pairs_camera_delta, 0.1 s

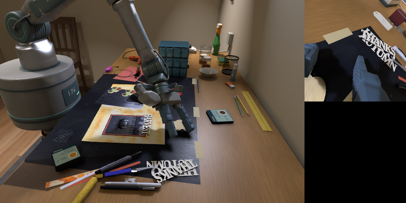R 73 104 640, 27 90 -34, -84 5 -53, 64. Camera 1196, 0 -86 -51

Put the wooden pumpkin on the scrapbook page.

position x=+2 y=-12 z=+3 rotation rx=-0.1 ry=+3.0 rz=+1.0
